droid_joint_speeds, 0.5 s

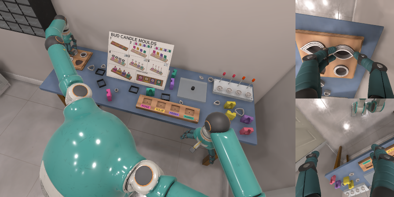R joints 130 103 -68 133 124 -101 -27, 332 -280 211, 0 0 -100, 0 100 0, 126, tips 0 -75 146, 12 74 147, -12 74 147. L joints 99 107 -118 37 -40 77 -21, 304 800 43, 1 -2 -100, 81 59 0, 43, tips 0 31 146, 12 -29 146, -12 -30 147. Torso joints 366. Base. Camera 5 -298 929, 39 39 -83, 74 -68 3

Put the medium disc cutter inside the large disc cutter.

[0.00, 0.00, 0.00, 0.00, 0.00, 0.00, 0.00, 0.00, 0.000, 0.000, 0.000, 0.000, 0.000, 0.000, 0.000, 0.000, 0.000, 0.12, 0.07, 0.10, 0.04, -0.21, 0.09, 0.06, 0.56, 0.000, 0.010, 0.000, 0.000, -0.012, 0.000, 0.000, -0.007, 0.000, 0.000, 0.000, 0.000, 0.000]
